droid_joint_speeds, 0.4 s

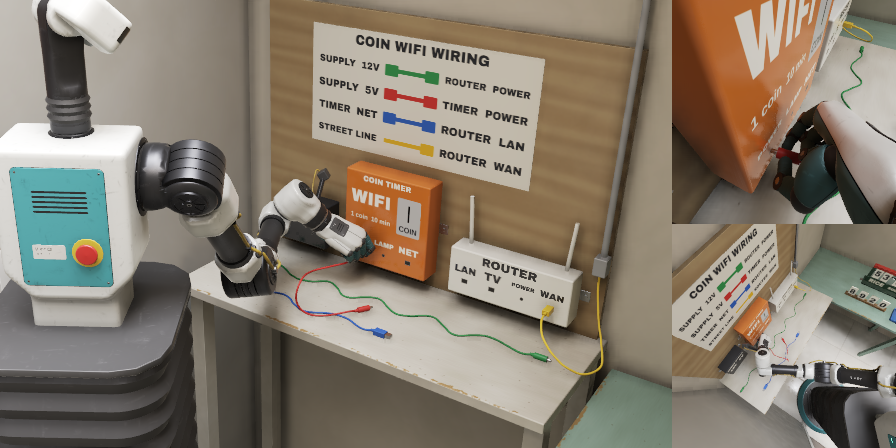R joints 30 12 63 -35 -83 124, 548 -474 65, 46 -23 -86, -45 -89 0, 0, tips 16 37 105, 18 58 109, 7 45 63, -10 43 56, -22 41 51. Torso joints 429. Base. Camera -1283 -401 969, 91 -1 -41, 0 -100 2

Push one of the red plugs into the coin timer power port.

[0.05, 0.00, -0.09, -0.01, 0.03, 0.01, 1.00, 0.000, 0.000, 0.000, 0.000, 0.000, 0.000, 0.000, 0.000, 0.000, 0.000, 0.000, 0.000, 0.000, 0.000, 0.000, 0.000, 0.000, 0.000, 0.000]
